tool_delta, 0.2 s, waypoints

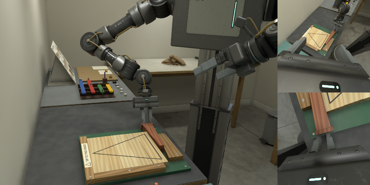R 55 469 973, 10 91 -40, -97 0 -23, 18. L 212 155 666, -62 58 53, 75 22 63, 110. Base. Camera 1361, 1 32 95, 100 -4 0

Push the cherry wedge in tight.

R538500517500501501501 L500500500 B500500499
